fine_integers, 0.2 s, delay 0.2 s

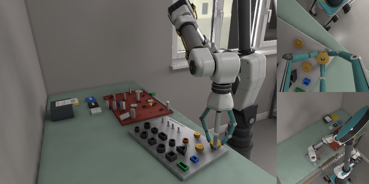R 377 237 876, 0 0 -100, -29 96 0, 35, tips 0 -24 199, 21 11 200, -21 11 200. Base. Camera 806 703 1301, -28 -90 -34, -95 31 -5
37655,23711,87633,4682,-31041,-72,3498,0,-2374,19912,2080,1141,19965,-2131,1146,19971,0,0,0

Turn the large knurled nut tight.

37617,23712,87655,4464,-31085,-66,4568,0,-2932,19914,2511,1464,19966,-2574,1470,19974,-2,19,1
